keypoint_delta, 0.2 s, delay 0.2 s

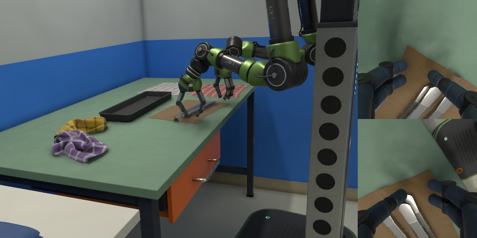R 189 363 1583, 0 100 0, 58 0 -82, 28, tips 0 -23 145, 12 22 147, -12 22 147. L 32 365 1322, 2 100 -1, -100 2 8, 28, tips 0 23 146, 12 -22 147, -12 -22 147. Base. Camera 1204, -1 28 96, 100 5 0

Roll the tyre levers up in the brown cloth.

R501522498500500499500500499t500500500i500500500m500500500 L501519497497498501497500501t500501500i500499500m500500500 B500500500
